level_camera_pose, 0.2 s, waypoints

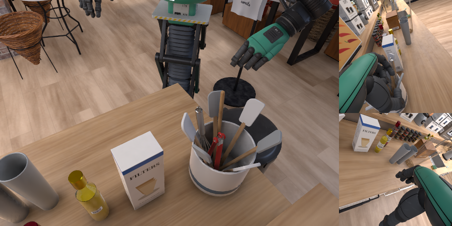R -210 328 740, 0 100 0, -24 0 -97, 96, tips 15 -12 123, 21 106 124, 4 106 125, -13 107 122, -28 104 102. L 198 399 529, -35 92 16, 72 15 68, 17, tips 17 -24 107, 17 -69 107, 7 -43 74, -10 -40 66, -22 -39 59. Camera 749, 0 76 65, 100 0 0
R448582435500600500476500403096t500500500i500500500m500500500r500500500l500500500 L549600382465592516572515568017t500500500i500500500m500500500r500500500l500500500

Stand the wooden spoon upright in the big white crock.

R447582435500600500476500403096 L550596392465592516572515568018
